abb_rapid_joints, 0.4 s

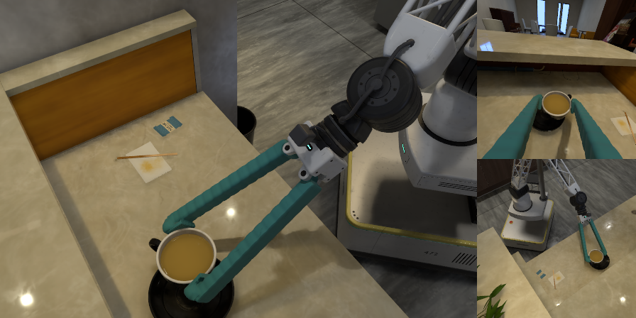R joints -57 19 111 -85 18 -80, 701 760 904, 65 42 -64, 55 -83 1, 102. Torso joints 187. Camera 557 1057 1570, 12 -61 -78, -98 -19 0
MoveAbsJ [-57.3,19.0,111.3,-84.8,18.4,-80.2], vmax, fine, tool0;
g_MoveTo 102.2;
Set_torso [186.6];

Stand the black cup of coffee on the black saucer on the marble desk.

MoveAbsJ [-56.7,20.7,111.7,-96.6,13.3,-72.0], vmax, fine, tool0;
g_MoveTo 84.6;
